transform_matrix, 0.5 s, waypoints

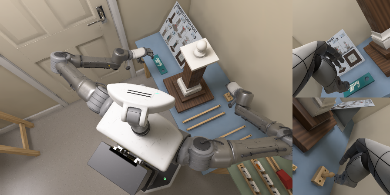R 637 -299 771, 27 -21 -94, 60 80 -1, 17, tips 15 27 134, 16 74 135, 6 47 81, -11 43 71. L 542 300 860, 31 -21 -93, -76 53 -37, 54, tips 13 -16 134, 25 -86 135, 6 -86 135, -11 -86 131. Base. Camera -39 -141 1997, 27 25 -93, 51 -86 -8
right matrix: -0.758 0.596 0.266 0.637 0.559 0.803 -0.207 -0.299 -0.337 -0.008 -0.942 0.771; gripper: 0.017; thumb: 0.015 0.027 0.134; index: 0.016 0.074 0.135; middle: 0.006 0.047 0.081; ring: -0.011 0.043 0.071
left matrix: -0.573 -0.760 0.306 0.542 -0.819 0.533 -0.211 0.300 -0.003 -0.371 -0.929 0.860; gripper: 0.054; thumb: 0.013 -0.016 0.134; index: 0.025 -0.086 0.135; middle: 0.006 -0.086 0.135; ring: -0.011 -0.086 0.131
base: 0.000 0.000 0.000

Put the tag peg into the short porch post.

right matrix: -0.769 0.572 0.285 0.654 0.536 0.820 -0.199 -0.311 -0.348 0.000 -0.937 0.703; gripper: 0.016; thumb: 0.014 0.028 0.134; middle: 0.006 0.047 0.080
left matrix: -0.573 -0.760 0.306 0.542 -0.819 0.533 -0.212 0.300 -0.002 -0.372 -0.928 0.860; middle: 0.006 -0.085 0.135
